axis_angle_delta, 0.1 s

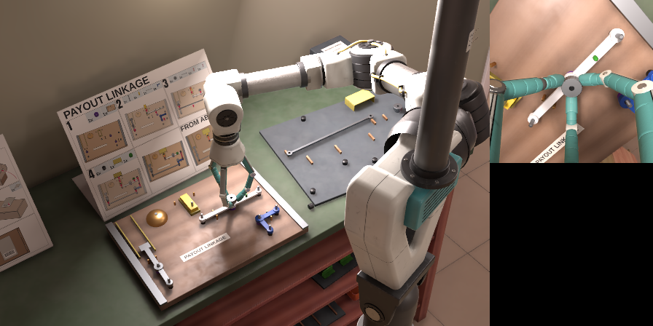R 510 -97 56, -1 0 -100, -100 8 1, 19, tips 0 -16 199, 14 8 200, -13 8 199. Base. Camera -371 800 1395, 49 -53 -70, -76 -65 -4

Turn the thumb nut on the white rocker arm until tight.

position: 0.0 0.0 0.0; rotation: -0.01 0.00 -1.00 39.0; gripper: 0.4; thumb: 0.0 1.1 -0.3; index: -1.5 -0.8 -0.6; middle: 1.4 -0.7 -0.6
base: 0.0 0.0 0.0
